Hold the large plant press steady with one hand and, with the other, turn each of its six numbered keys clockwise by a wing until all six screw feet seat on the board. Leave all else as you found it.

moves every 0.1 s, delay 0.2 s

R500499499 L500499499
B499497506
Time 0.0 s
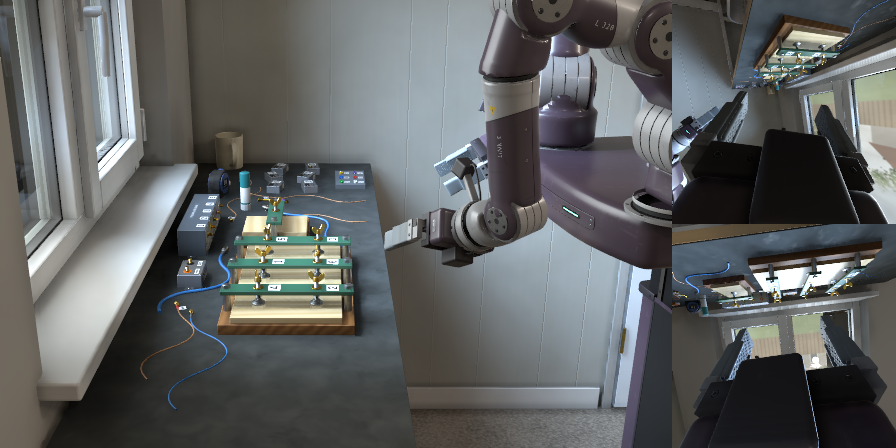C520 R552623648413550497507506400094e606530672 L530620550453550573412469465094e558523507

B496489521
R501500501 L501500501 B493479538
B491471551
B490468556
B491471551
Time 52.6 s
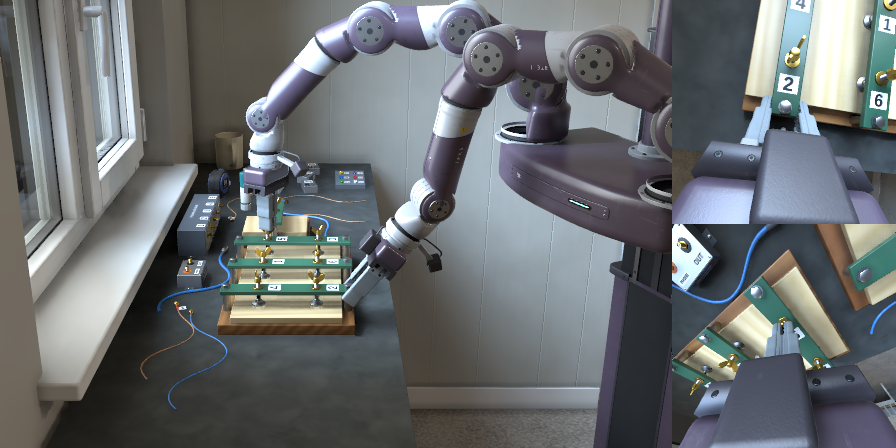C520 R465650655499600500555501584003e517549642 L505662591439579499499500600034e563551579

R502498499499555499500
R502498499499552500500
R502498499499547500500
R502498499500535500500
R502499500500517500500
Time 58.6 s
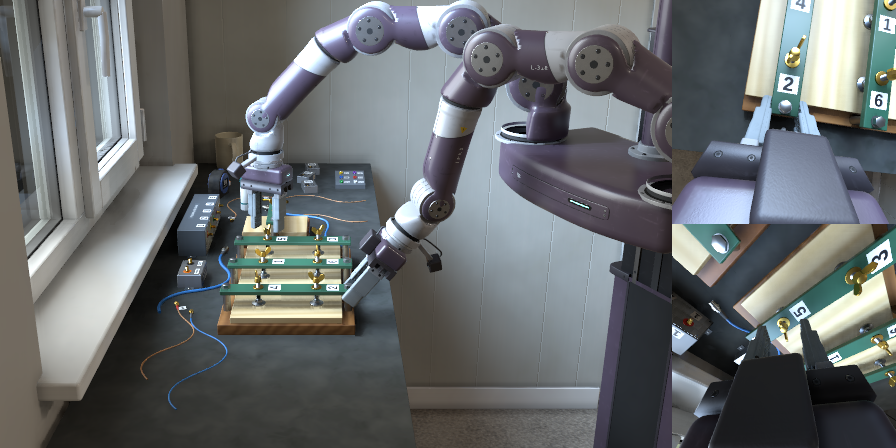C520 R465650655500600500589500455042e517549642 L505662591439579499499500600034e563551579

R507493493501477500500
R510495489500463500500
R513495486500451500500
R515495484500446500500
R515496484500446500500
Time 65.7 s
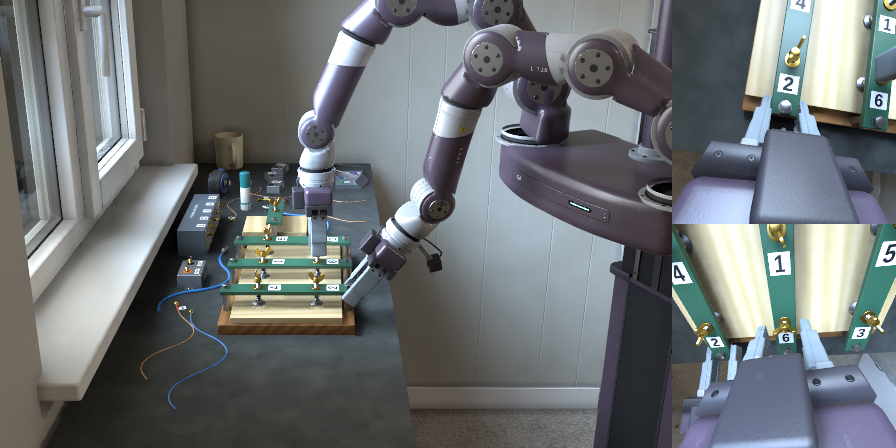C520 R490650624501600500479500598043e527534624 L505662591439579499499500600034e563552579

R501499500500445501500
R501499500500446500500
R501498500500450500500
R501499499500457501463
R502499499500475501500
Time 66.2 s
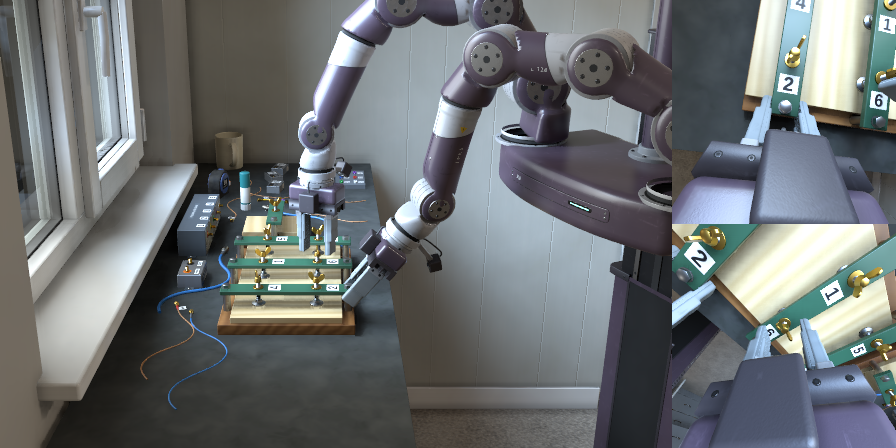C520 R490651625501600500405501532043e527534624 L505662591439579499499500600034e563552579

R502499500500495500500
R501498500500516500500
R501499500501532500500
R501499500501544500500
R501499500500551500500
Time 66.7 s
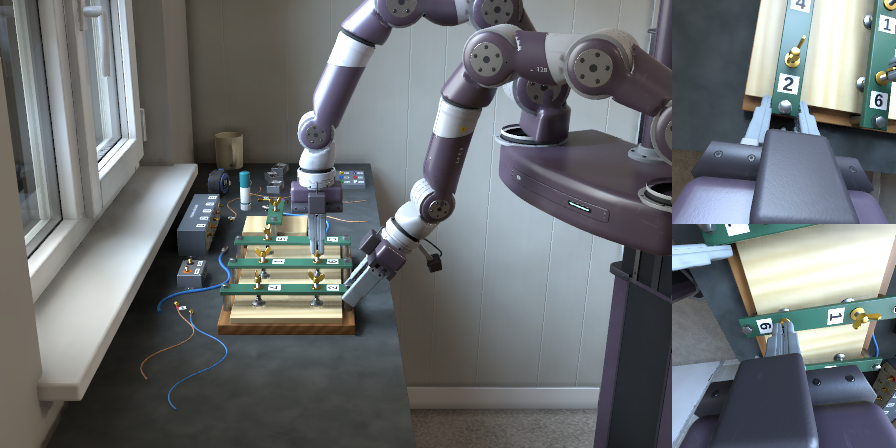C520 R490651624501600500400501503003e527534624 L505662591439579499499500600034e563551579

R502499500500554500500
R502498500500554499500
R502498500500554499500
R502498499500554500500
R502499499500554500500
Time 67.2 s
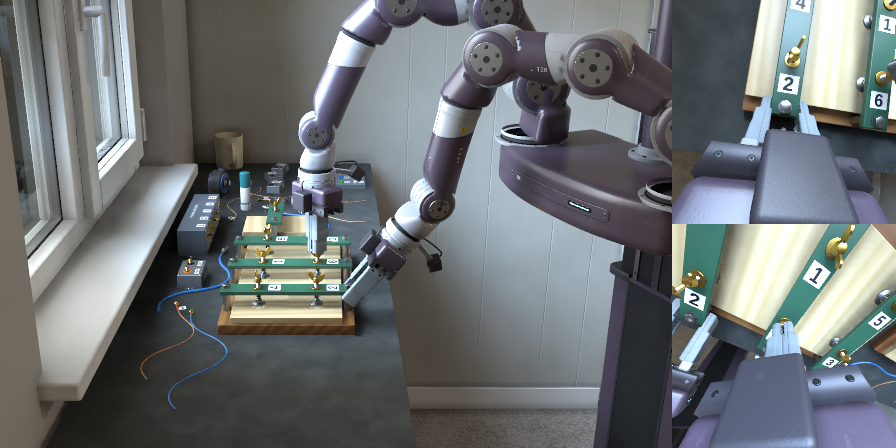C520 R490651625500600500442500581003e527534624 L505662591439579499499500600034e563551579

R502499499500554499500
R502498499500554499500
R502498499500554499500
R502498499500554500500
R502499499500552500500
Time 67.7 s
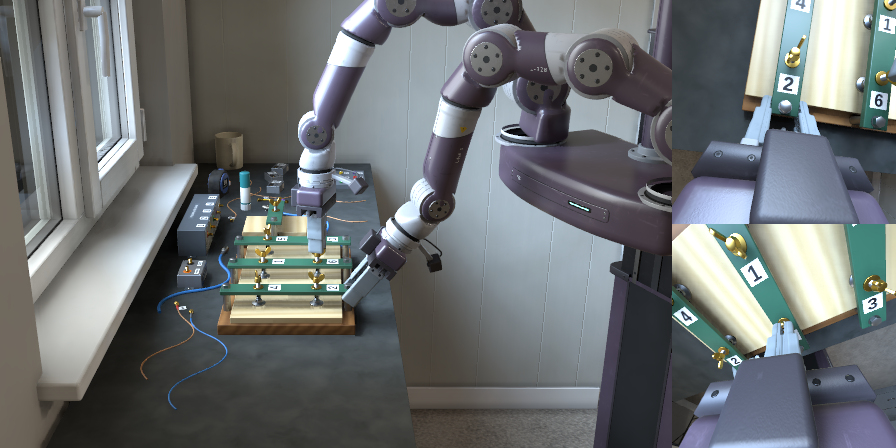C520 R490651625500600500539500592003e527534624 L505662591439579499499500600034e563551579

R501499499500545500500
R501499499500536500500
R501499499500527500500
R501499499500521500500
R501498499500516500500
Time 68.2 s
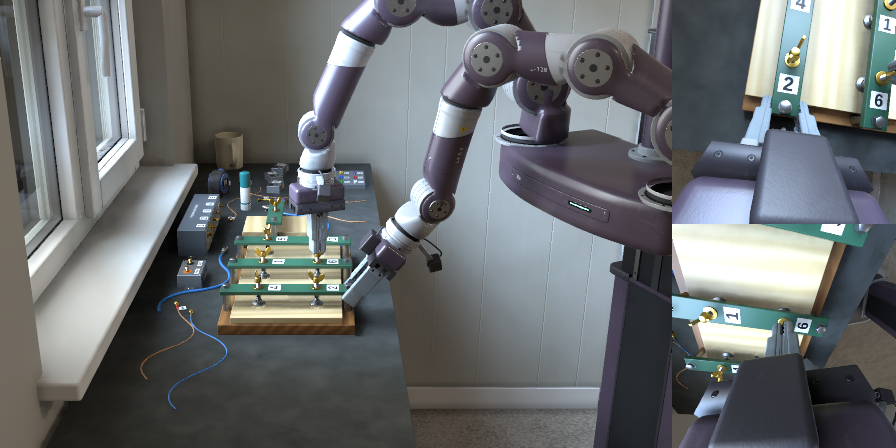C520 R490651625500600500596500529003e527534624 L505662591439579499499500600034e563551579

R501498499500513500500
R501498499500510500500
R501498499500508500500
R501498499500505500500
hold
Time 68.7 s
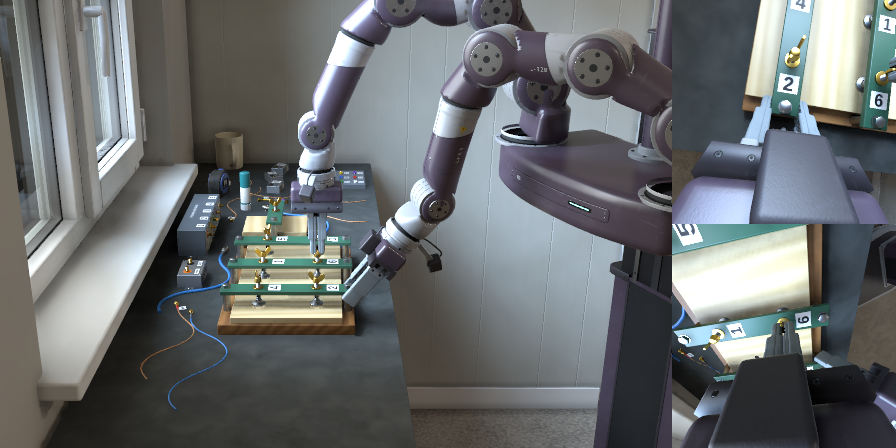C520 R490651625501600500600499500005e526534624 L505662591439579499499500600034e563551579

hold
R501498499500501501537
hold
hold
hold
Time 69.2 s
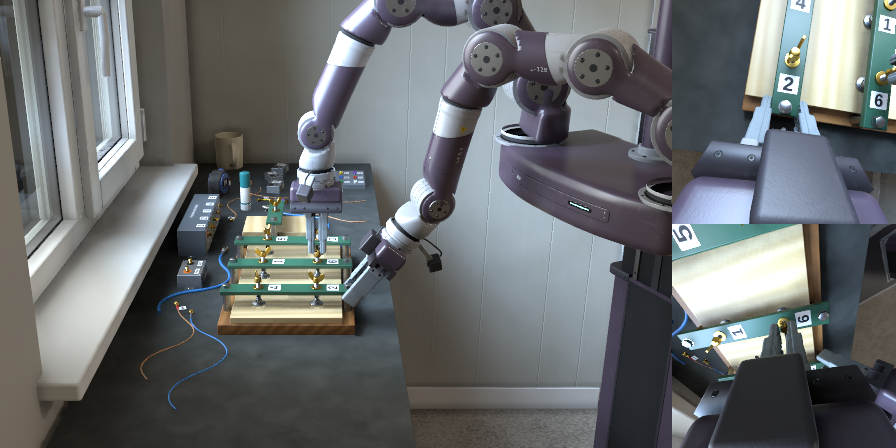C520 R490650624500600500600500496026e527534624 L505662591439579499499500600034e563551579

R502498500
R502493500
R501487500499500501500 L501499500500500500532
R500479500499500502500
R500472501500500504540 L501498500
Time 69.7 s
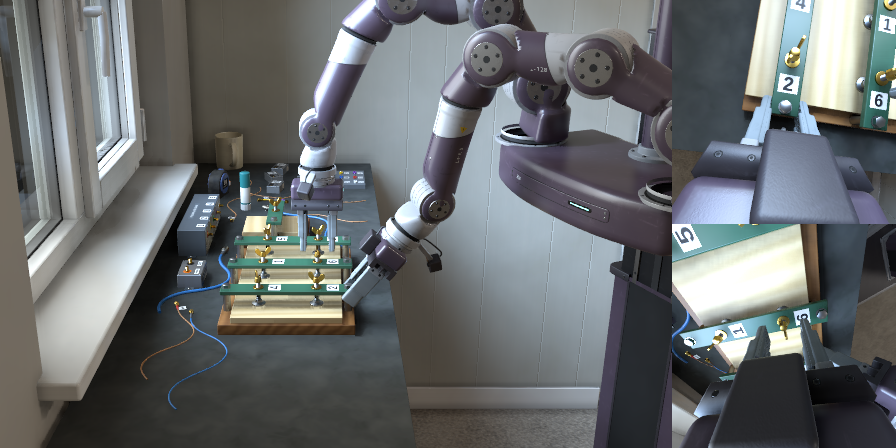C520 R490649625500600500600500496043e527533624 L505662591439579499499500600034e563551579

R500467501500501507540 L502492499
R501466502500501509540 L502484498
R502467503500500512518 L502474497
R502471504500500514500 L501468497
R502483502500500509500 L501477498
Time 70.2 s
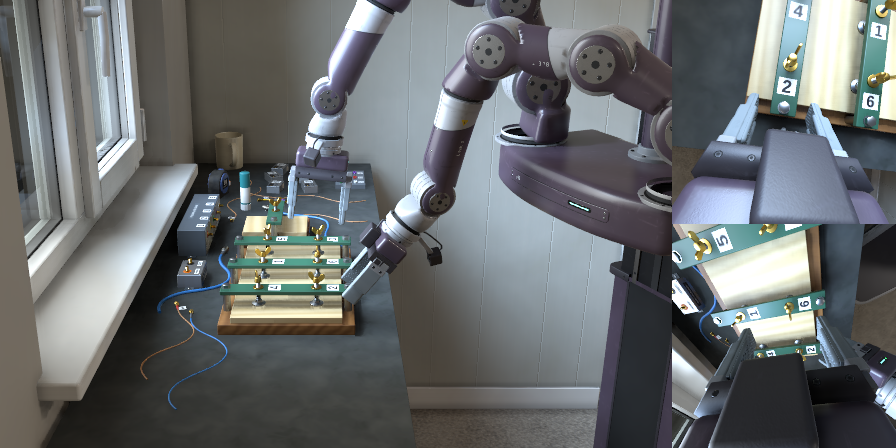C520 R490633626487599499599513495094e536521625 L505657591439579499499500600066e563549579

R501494500 L501491498500500500500
hold
R500499500500500501500 L500498498500500500528
R502492501500500507500 L501486491
R505484503500500513500 L502471482
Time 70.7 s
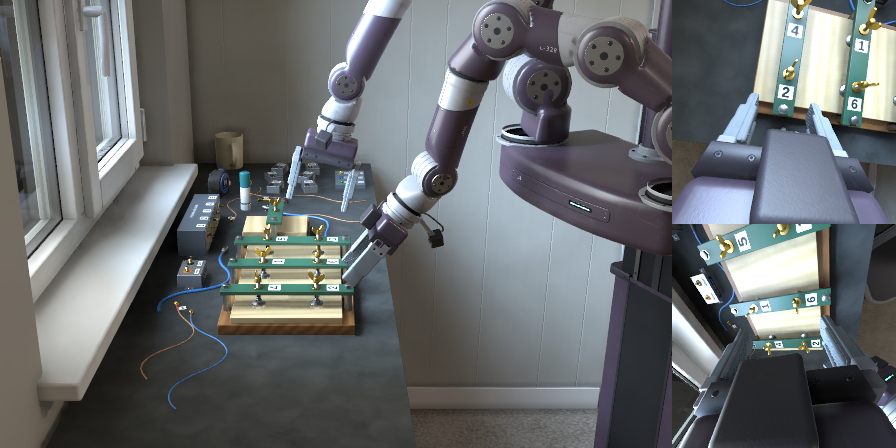C520 R490627626477597499597523495094e544515626 L505650590439579499499500600066e565541577

R506482504500500516500 L503469473
R505485506501501516500 L502475468
R503489511503502513500e524503502 L501483471
R501493505501501510500 L500490477
R500497497498499506500 L499496487
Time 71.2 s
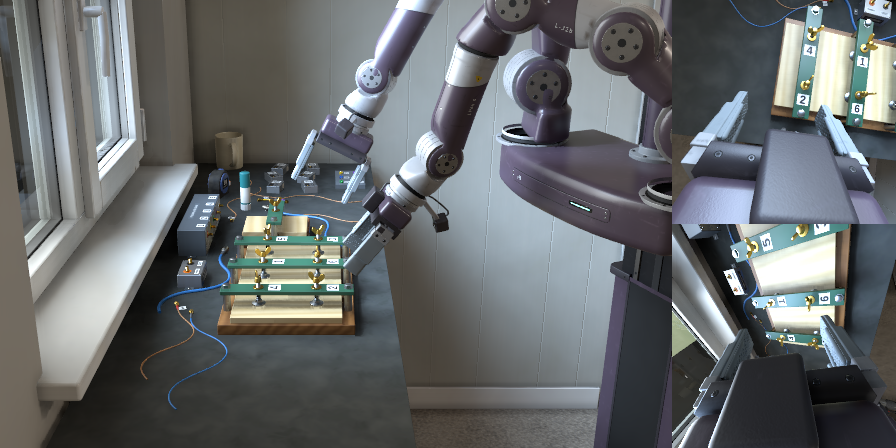C520 R492620629453588500588547495094e558514627 L505637579438579500499500600094e567530568

R501499497
hold
hold
hold
hold
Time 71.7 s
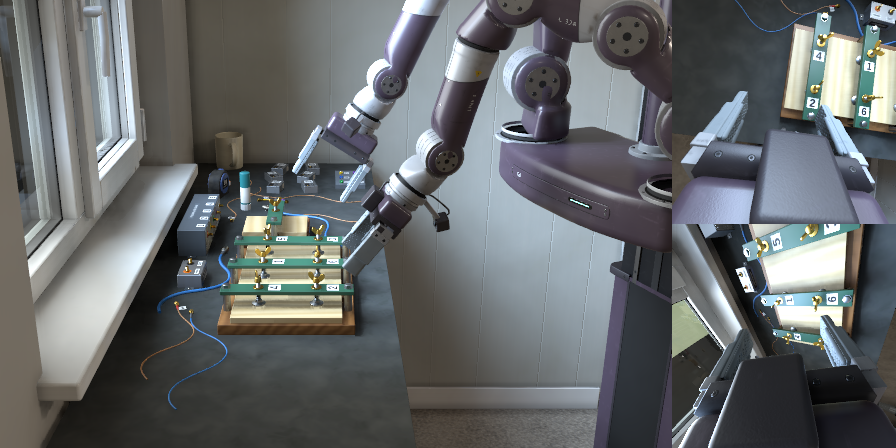C520 R491619629447585500585553495094e560513627 L505636574439579500499500600094e567527564

hold
R502499498
hold
R502499499
hold
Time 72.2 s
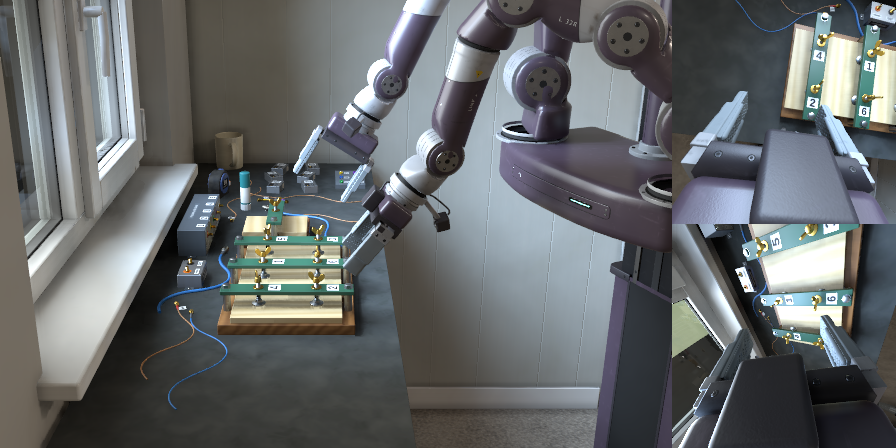C520 R492619629447585500585553495094e560513627 L505636574439579499499500600094e567527564

hold
hold
hold
hold
hold
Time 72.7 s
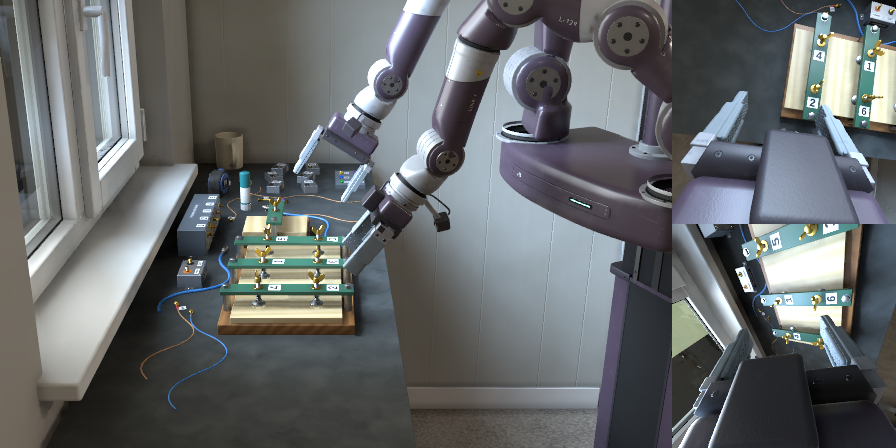C520 R492619629447585500585553495094e560513627 L505636574439579499499500600094e567527564

hold
hold
hold
hold
hold
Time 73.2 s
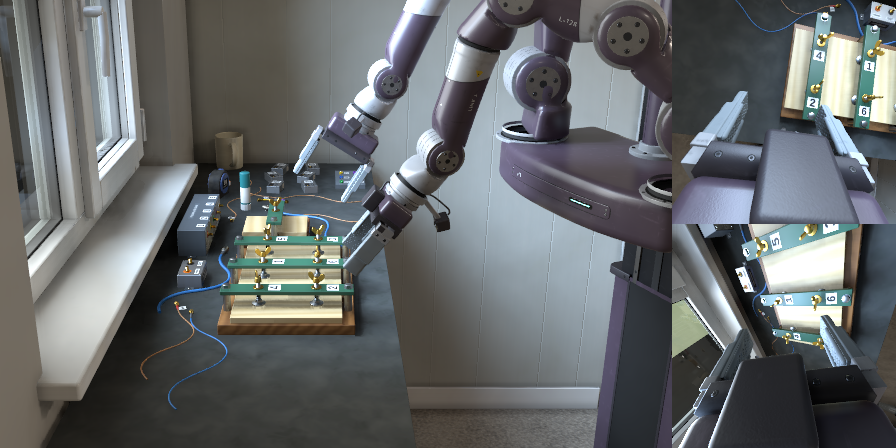C520 R492619629447585500585553495094e560513627 L505636574439579499499500600094e567527564

done
